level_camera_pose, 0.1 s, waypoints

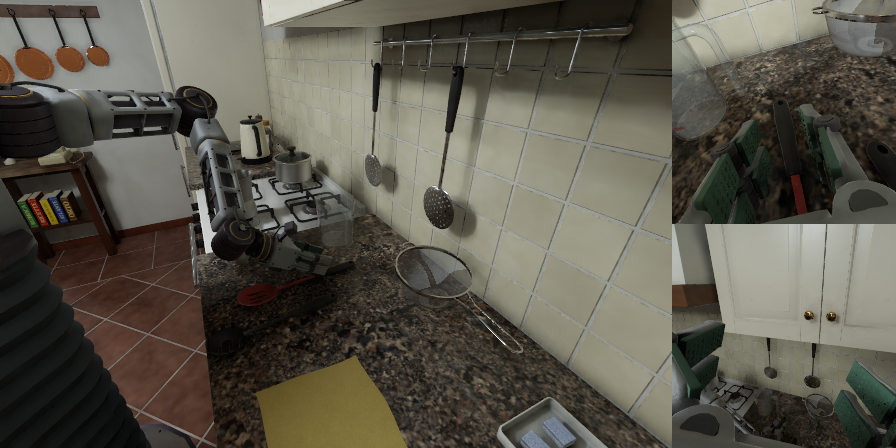R -342 -200 310, 69 7 72, 67 31 -67, 112. L -59 475 671, 75 53 39, 47 -2 -88, 41. Camera 535, -1 48 88, 100 3 0
R415450328569507572567531433112 L485619418575553539547498412041

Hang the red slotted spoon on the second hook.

L485620418575553540548498412038
